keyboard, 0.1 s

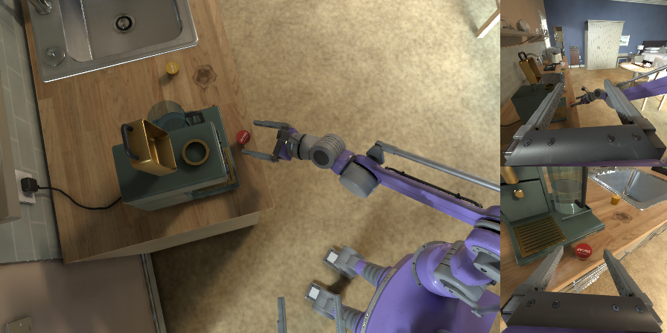R 1 1017 287, -78 55 30, 36 0 93, 80. L 95 645 -103, -5 7 100, 99 -9 5, 80. Camera 1078, 0 98 20, 100 0 0

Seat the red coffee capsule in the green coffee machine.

R> a6 f7 w2 x16
